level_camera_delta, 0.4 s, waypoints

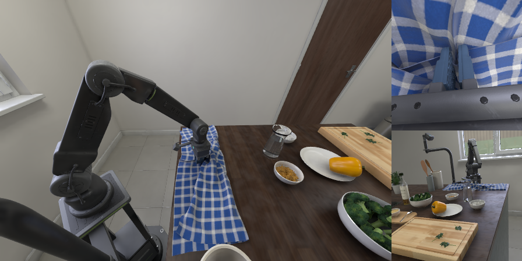R 16 477 419, 1 100 0, -34 0 94, 9. Camera 492, 0 59 81, 100 0 0

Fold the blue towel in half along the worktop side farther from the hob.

R497488500500500500496
